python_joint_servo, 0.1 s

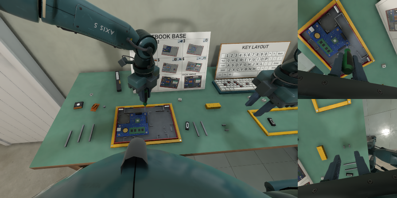R joints 83 91 -75 124 -86 96 -57, 325 -393 975, 0 0 -100, -100 0 0, 34. L joints 123 1 -128 92 -51 58 110, 431 -19 954, 1 0 -100, 68 -74 0, 22. Torso joints 372. Base. Head -5 48. Camera 108 -7 1298, 67 -6 -74, -9 -100 0
right.servo_j([1.441, 1.592, -1.314, 2.166, -1.499, 1.671, -0.997])
right.gripper.move(0.034)
left.servo_j([2.153, 0.015, -2.233, 1.598, -0.898, 1.020, 1.927])
left.gripper.move(0.022)
torso.move(0.372)
base.move(0.000, 0.000, 0.000)
head.move(-0.085, 0.837)

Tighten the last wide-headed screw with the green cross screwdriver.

left.servo_j([2.089, 0.067, -2.152, 1.606, -1.004, 1.081, 1.460])
left.gripper.move(0.000)
